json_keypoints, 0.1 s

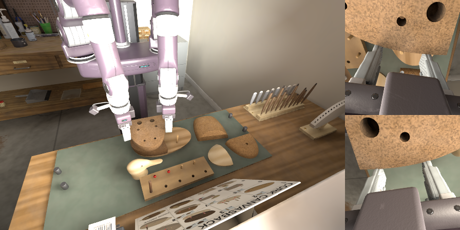R 393 -80 158, -2 -2 -100, 100 9 -2, 61. L 411 102 163, 1 2 -100, -96 27 0, 61. Base. Camera 874 -76 644, -70 30 -65, 36 93 4
{"right": {"points": [395.1, -77.6, 277.5, 352.4, -83.8, 158.5, 432.6, -76.7, 156.6]}, "left": {"points": [410.1, 99.4, 283.3, 372.2, 112.7, 163.2, 450.2, 90.4, 163.5]}, "base": [0.0, 0.0, 0.000]}

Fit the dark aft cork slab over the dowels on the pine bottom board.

{"right": {"points": [408.5, -60.3, 278.8, 369.5, -68.7, 158.7, 447.5, -50.7, 158.8]}, "left": {"points": [395.7, 106.1, 283.5, 356.0, 111.8, 163.6, 435.3, 100.7, 163.5]}, "base": [-0.1, 0.0, 0.000]}
